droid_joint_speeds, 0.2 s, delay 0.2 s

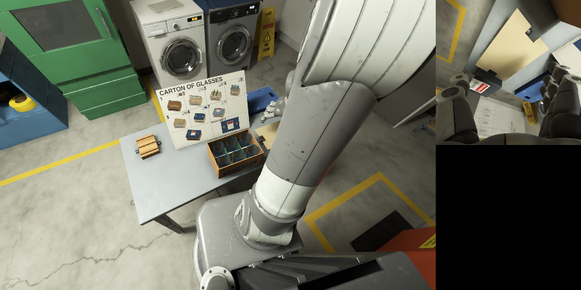R joints 21 10 -14 128 -8 29 -89, 445 -283 147, 21 -21 -95, 67 74 -1, 152, tips 0 -88 176, 30 87 178, 0 87 178, -30 87 178. Torso joints 717. Base. Camera 7 140 772, 52 -13 -84, -24 -97 0

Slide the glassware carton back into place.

[-0.04, 0.42, -0.13, -0.49, 0.04, 0.76, 0.55, 0.00, 0.000, 0.000, 0.000, 0.000, 0.000, 0.000, 0.000, 0.000, 0.000, 0.000, 0.000, 0.000, 0.000, 0.000, 0.000, 0.00]
